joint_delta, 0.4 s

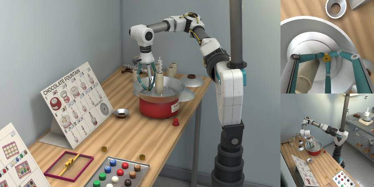R joints -27 106 40 117 -72 92 -64, 386 -324 124, -8 3 -100, 17 -98 -4, 18, tips 0 -16 198, 13 3 198, -12 10 199. Torso joints 271. Base. Camera 481 1831 1078, -2 -91 -42, -100 2 0

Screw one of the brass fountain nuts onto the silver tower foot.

R515487490502501498631485t500516495i477500492m515479491 B500500500
